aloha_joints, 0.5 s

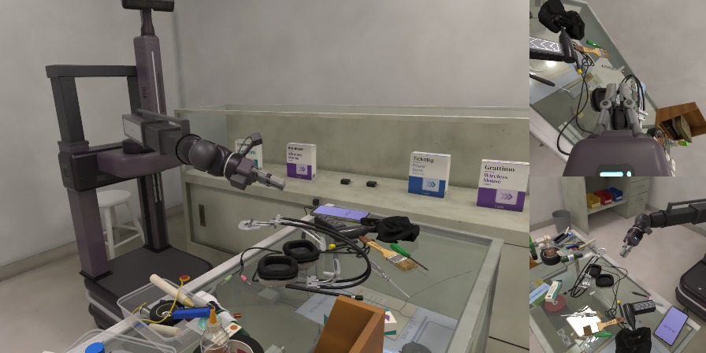R joints 21 169 156 64 -44 61, 976 -228 169, 90 32 -30, 43 -55 71, 4. Torso joints 478. Camera 1438 -846 396, -61 75 -26, 78 63 -3
[0.369, 0.169, 0.156, 1.123, -0.764, 1.063, 0.05, 0.478]

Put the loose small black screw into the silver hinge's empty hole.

[0.420, 0.173, 0.159, 1.244, -0.705, 1.753, 0.01, 0.478]
